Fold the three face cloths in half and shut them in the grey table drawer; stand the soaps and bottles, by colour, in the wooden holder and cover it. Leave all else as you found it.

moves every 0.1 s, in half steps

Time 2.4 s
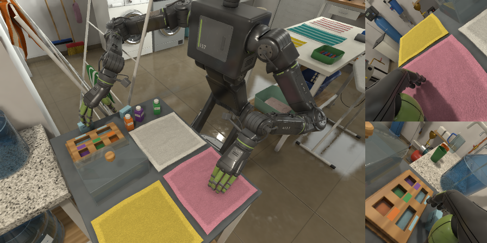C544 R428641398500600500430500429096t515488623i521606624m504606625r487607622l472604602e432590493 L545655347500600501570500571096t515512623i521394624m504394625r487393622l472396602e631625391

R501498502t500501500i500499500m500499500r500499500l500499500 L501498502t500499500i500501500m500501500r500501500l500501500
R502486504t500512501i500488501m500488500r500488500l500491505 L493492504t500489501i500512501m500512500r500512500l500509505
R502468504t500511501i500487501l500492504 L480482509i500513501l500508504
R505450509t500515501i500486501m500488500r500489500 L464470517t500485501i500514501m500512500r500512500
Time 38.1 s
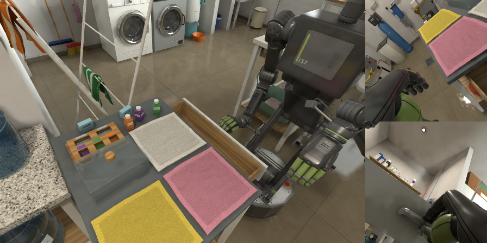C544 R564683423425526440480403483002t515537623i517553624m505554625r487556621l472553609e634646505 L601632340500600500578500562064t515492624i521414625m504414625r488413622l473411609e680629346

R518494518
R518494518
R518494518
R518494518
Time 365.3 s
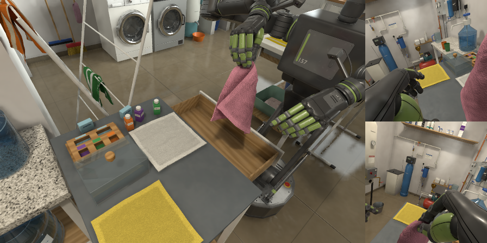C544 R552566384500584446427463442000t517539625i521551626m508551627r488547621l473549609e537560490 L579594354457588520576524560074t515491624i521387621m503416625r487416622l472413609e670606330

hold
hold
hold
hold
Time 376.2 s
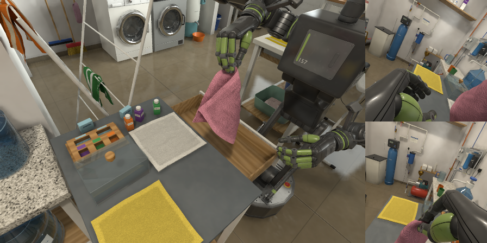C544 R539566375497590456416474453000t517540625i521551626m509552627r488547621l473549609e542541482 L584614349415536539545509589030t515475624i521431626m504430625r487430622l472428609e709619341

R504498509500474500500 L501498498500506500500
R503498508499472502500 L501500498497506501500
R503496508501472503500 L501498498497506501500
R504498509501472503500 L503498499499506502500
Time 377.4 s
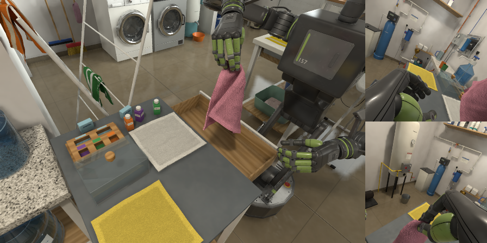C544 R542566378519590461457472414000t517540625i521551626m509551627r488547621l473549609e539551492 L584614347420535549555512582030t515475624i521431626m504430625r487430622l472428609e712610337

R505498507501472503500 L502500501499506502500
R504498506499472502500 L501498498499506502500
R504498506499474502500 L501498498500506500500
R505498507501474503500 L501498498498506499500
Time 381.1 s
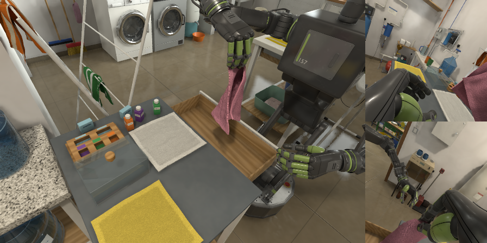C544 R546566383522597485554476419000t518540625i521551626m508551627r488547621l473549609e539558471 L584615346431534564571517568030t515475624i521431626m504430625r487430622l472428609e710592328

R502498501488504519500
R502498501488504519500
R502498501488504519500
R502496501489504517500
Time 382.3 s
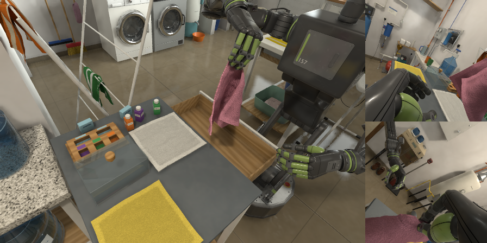C544 R544566380479590463555480419000t518540625i521551626m508551627r488547621l473549609e537557484 L584615346431534564571517568030t515475624i521431626m504430625r487430622l472428609e710592328

R503500499489504517500
R502500501489504517500
R502498501488506519500
R503500499490506520500
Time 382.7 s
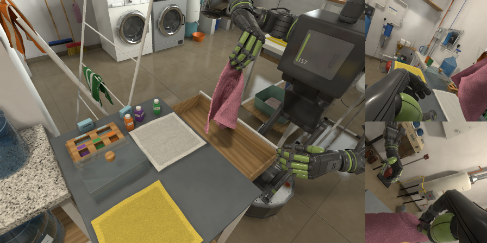C544 R544566379465583457555481418000t518540625i521551626m508551627r488547621l473549609e537557487 L584615346431534564571517568030t515475624i521431626m504430625r487430622l472428609e710592328

R501500498491504518500
R501500498491504518500
R500500500488504519500
R502500501489504517500
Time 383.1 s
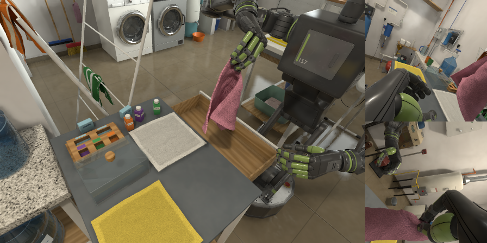C544 R544566378454576453555482418000t518540625i521551626m508551627r488547621l473549609e538557489 L584615345431534564571517568030t515475624i521431626m504430625r487430622l472428609e710592328

R502500501493504514500e501496507
R502498501495502511500
R502498501
hold
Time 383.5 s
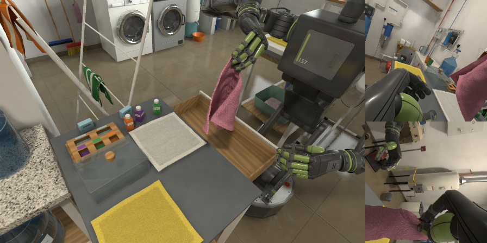C544 R544566378448570451555483418000t518540625i521551626m508551627r488547621l473549609e538557491 L584615346431534564571517568030t515475624i521431626m504430625r487430622l472428609e710592328

hold
hold
hold
hold
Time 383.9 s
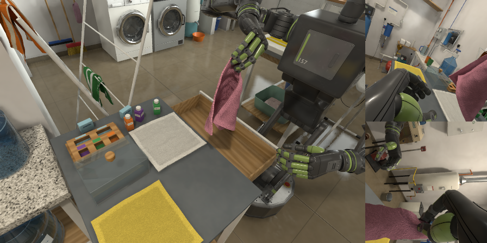C544 R544566378448570451555483418000t518540625i521551626m508551627r488547621l473549609e538557490 L584615346431534564571517568030t515475624i521431626m504430625r487430622l472428609e710592328

hold
hold
hold
hold
hold
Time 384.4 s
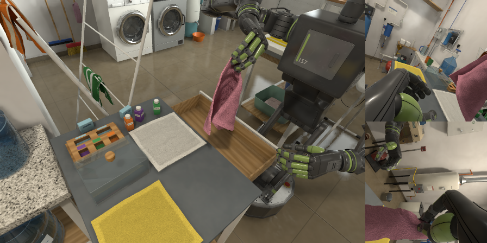C544 R544566378448570451555483418000t518540625i521551626m508551627r488547621l473549609e538557490 L584615346431534564571517568030t515475624i521431626m504430625r487430622l472428609e710592328

hold
hold
hold
hold
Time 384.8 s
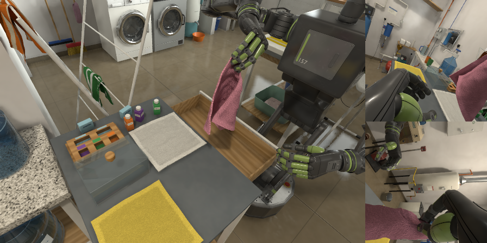C544 R544566378448570451555483418000t518540625i521551626m508551627r488547621l473549609e538557490 L584615346431534564571517568030t515475624i521431626m504430625r487430622l472428609e710592328

hold
hold
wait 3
R501498503496500504500
R501500503494496508500
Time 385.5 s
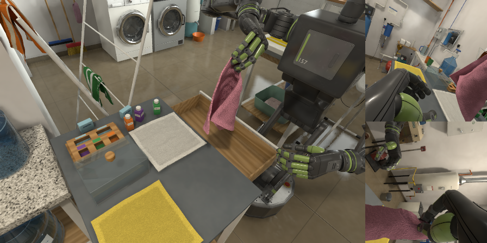C544 R544566378448570451555483418000t518540625i521551626m508551627r488547621l473549609e538557491 L584615346431534564571517568030t515475624i521431626m504430625r487430622l472428609e710592328

R500500504490494511500
R501500503487492513500
R501500503486490515500
R501502503487490516500
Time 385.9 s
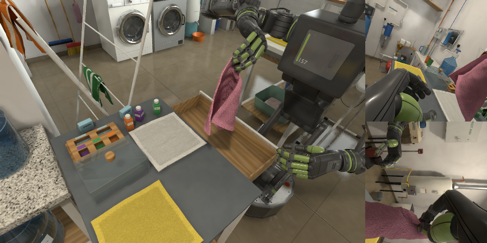C544 R543566377444559441561481423000t518540625i521551626m508551627r488547621l473549609e537560494 L584615346431534564571517568030t515475624i521431626m504430625r487430622l472428609e710592328

R501500503488490514500
R501500503487490513500
R501500503486490515500
R501502503486490515500
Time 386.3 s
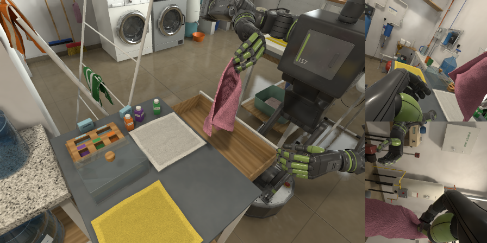C544 R543566377443546432569482430000t518540625i521551626m508551627r488547621l473549609e537564497 L584615346431534564571517568030t515475624i521431626m504430625r487430622l472428609e710592328

R502502501486490515500
R502500501486490515500
R501500503487490516500
R501502503488490514500
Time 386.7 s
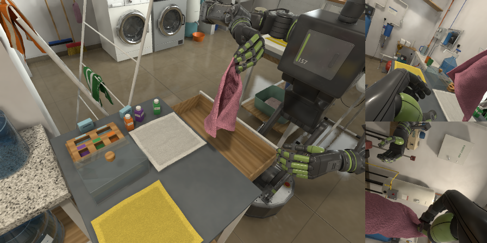C544 R543566376444532424576483437000t518540625i521551626m508551627r488547621l473549609e538568500 L584615346431534564571517568030t515475624i521431626m504430625r487430622l472428609e710592328

R500502500487490513500
R499502502486490515500
R499500502486490515500
R500500500486490515500
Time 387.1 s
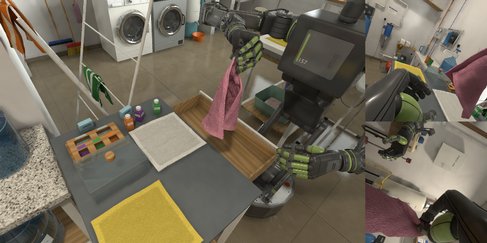C544 R543567376447518417582486445000t518540625i521551626m508551627r488547621l473549609e538570503 L584615346431534564571517568030t515475624i521431626m504430625r487430622l472428609e710592328

R500502500488490514500
R502502501488490514500
R502500501486490515500
R500500500486490515500
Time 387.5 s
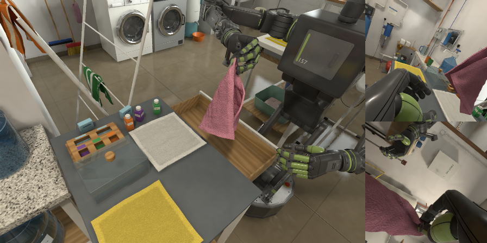C544 R543567375452504412587490452000t518540625i521551626m508551627r488547621l473549609e539564504 L584615346431534564571517568030t515475624i521431626m504430625r487430622l472428609e710592328

R500500500487490516500
R500502500488490514500
R500502500487490513500
R500502500487490513500
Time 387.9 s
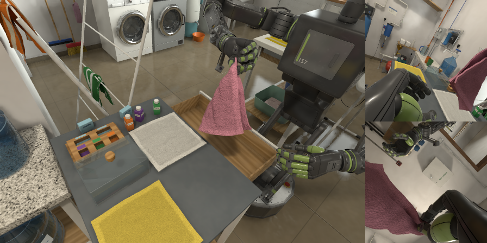C544 R543567375459490409591496459000t518540625i521551626m508551627r488547621l473549609e539559503 L584615346431534564571517568030t515475624i521431626m504430625r487430622l472428609e710592328

R502502501489492513500
R502500501493496510500
hold
R501496503499498502500
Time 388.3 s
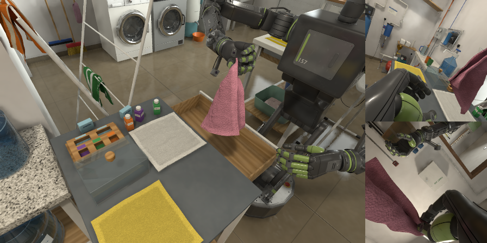C544 R543567375463483409593500463000t518540625i521551626m508551627r488547621l473549609e539559502 L584615346431534564571517568030t515475624i521431626m504430625r487430622l472428609e710592328

hold
hold
hold
hold
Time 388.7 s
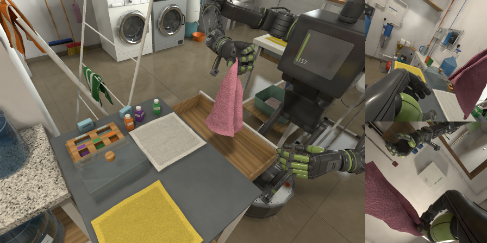C544 R543567375464483408593500464000t518540625i521551626m508551627r488547621l473549609e539559502 L584615346431534564571517568030t515475624i521431626m504430625r487430622l472428609e710592328

hold
hold
hold
R502498501
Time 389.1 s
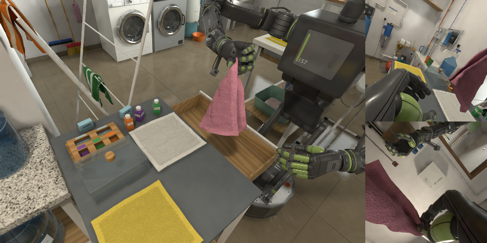C544 R543567375464483408593500464000t518540625i521551626m508551627r488547621l473549609e539559502 L584615346431534564571517568030t515475624i521431626m504430625r487430622l472428609e710592328

hold
hold
hold
hold
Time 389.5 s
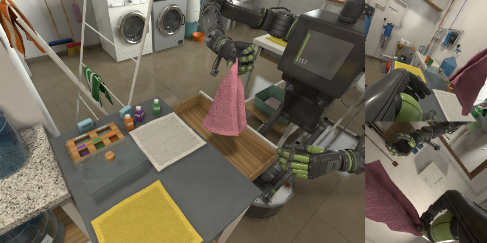C544 R543567374464483408593500464000t518540625i521551626m508551627r488547621l473549609e539559502 L584615346431534564571517568030t515475624i521431626m504430625r487430622l472428609e710592328

hold
hold
hold
hold
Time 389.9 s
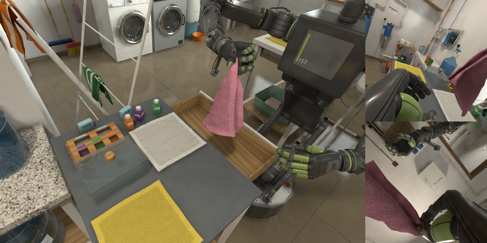C544 R543567374464483408593500464000t518540625i521551626m508551627r488547621l473549609e539559502 L584615346431534564571517568030t515475624i521431626m504430625r487430622l472428609e710592328

hold
hold
hold
hold
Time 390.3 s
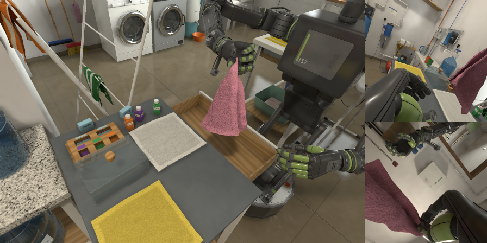C544 R543567374464483408593500464000t518540625i521551626m508551627r488547621l473549609e539559502 L584615346431534564571517568030t515475624i521431626m504430625r487430622l472428609e710592328

hold
hold
hold
hold
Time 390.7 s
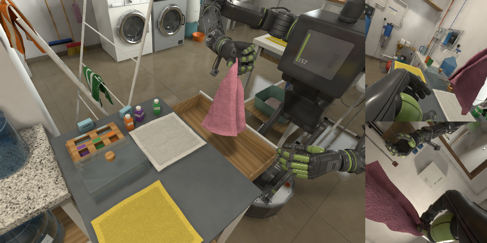C544 R543567374464483408593500464000t518540625i521551626m508551627r488547621l473549609e539559502 L584615346431534564571517568030t515475624i521431626m504430625r487430622l472428609e710592328

hold
hold
hold
hold
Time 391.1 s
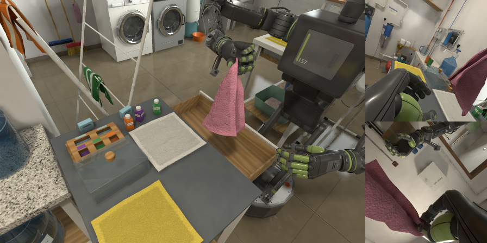C544 R543567374464483408593500464000t518540625i521551626m508551627r488547621l473549609e539559502 L584615346431534564571517568030t515475624i521431626m504430625r487430622l472428609e710592328

hold
hold
hold
hold
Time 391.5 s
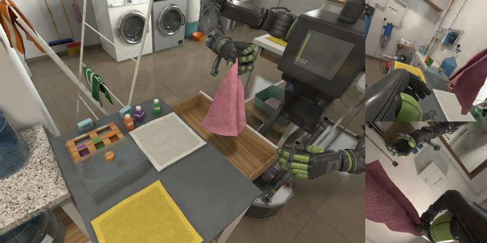C544 R543567374464483408593500464000t518540625i521551626m508551627r488547621l473549609e539559502 L584615346431534564571517568030t515475624i521431626m504430625r487430622l472428609e710592328

hold
hold
hold
hold
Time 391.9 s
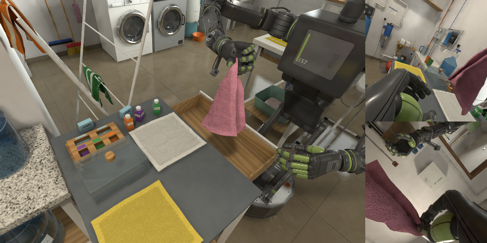C544 R543567374464483408593500464000t518540625i521551626m508551627r488547621l473549609e539559502 L584615346431534564571517568030t515475624i521431626m504430625r487430622l472428609e710592328

hold
hold
L500496504t500499500i500502500m500501500r500502500l500501500
L496482507502496501500t501497500i500503500r500503500l500503500
L494466513506490501500t501488497i500508498m500503499
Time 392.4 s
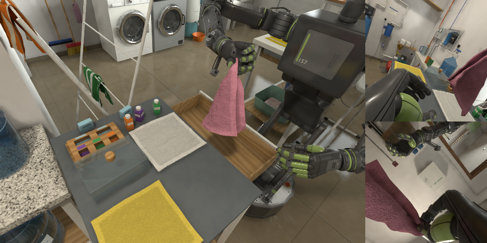C544 R543567374464483408593500464000t518540625i521551626m508551627r488547621l473549609e539559502 L584614346430534563571517569028t515475624i521432626m504431625r487432622l472429609e710594328

L487450518511482501500t501496499i500503499m500501499
L480440521513476500500t501489497i500507498m500504499
L476444521513474500500t500502501i500499500m500500501e462564517
L473452522513474500500t500495499i500503499m500502500e445560515
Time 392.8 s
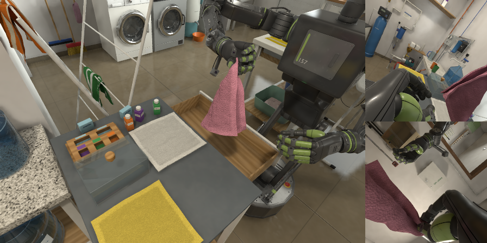C544 R543567374464483408593500464000t518540625i521551626m508551627r488547621l473549609e539559502 L580604349422529556561511579015t516466622i521438624m504434624r487433622l472431609e706607332

L471462523513474500500t499508503i500495502m500500501
L468472524513476500500t499506502i500496501
L466484523511480501500
L462494523507486499500
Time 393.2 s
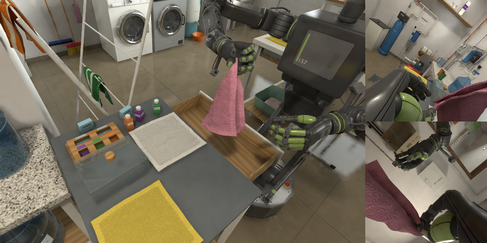C544 R543567374464483408593500463000t518540625i521551626m508551627r488547621l473549609e539559502 L572596353412524542544501590023t515472624i521434625m504434625r487433622l472431609e691620337

L457502523503492499500
L455508522
L462512519
L472512515
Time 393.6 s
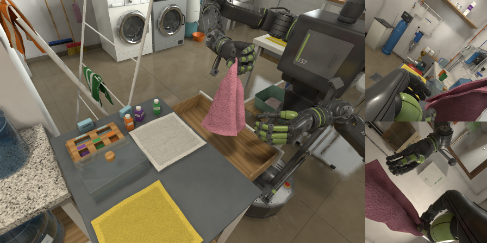C544 R542567375464483408593500463000t518540625i521551626m508551627r488547621l473549609e539559502 L562598358411524539540500591023t515472624i521434625m504434625r487433622l472431609e678626342

L487506509
hold
hold
hold
L502498501
